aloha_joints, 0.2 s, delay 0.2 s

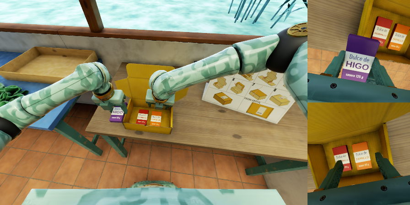R joints 106 14 -117 106 92 -74 128, 467 -21 141, 31 4 -95, -12 -99 -8, 70. L joints 62 42 -60 117 110 -120 100, 429 162 154, 5 -12 -99, -11 -99 11, 57. Torso joints 331. Base. Head 0 52. Camera 144 0 580, 61 0 -79, 0 -100 0
[1.074, 0.731, -1.051, 2.045, 1.913, -2.100, 1.752, 0.52, 1.847, 0.236, -2.037, 1.847, 1.608, -1.296, 2.226, 0.64, 0.331, 0.000, 0.000, 0.000, 0.001, 0.908]

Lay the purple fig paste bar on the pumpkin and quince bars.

[1.161, 0.373, -1.187, 1.721, 1.861, -2.183, 1.848, 0.50, 1.883, 0.605, -2.046, 2.062, 1.580, -1.205, 2.028, 0.64, 0.331, 0.000, 0.000, 0.001, 0.002, 0.908]
